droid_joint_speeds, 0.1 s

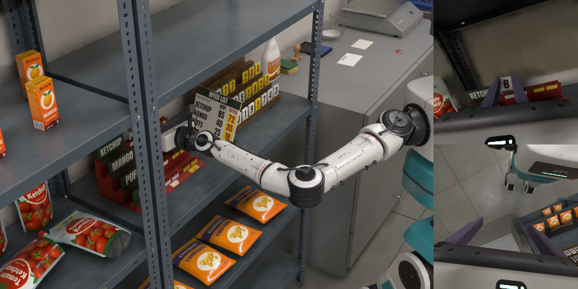R joints 161 29 -118 85 -32 109 -129, 334 -166 346, 0 0 -100, 0 100 0, 128. L joints 114 110 -108 83 36 -11 -141, 443 833 177, 83 56 -8, 55 -83 -11, 31. Torso joints 332. Base. Camera -1036 1142 1040, 79 -30 -53, -37 -93 -3

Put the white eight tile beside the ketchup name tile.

[0.00, 0.00, 0.00, 0.00, 0.00, 0.00, 0.00, 0.00, 0.06, -0.07, -0.09, -0.10, -0.03, 0.05, 0.04, 0.85, 0.000, 0.000, 0.000, 0.00]
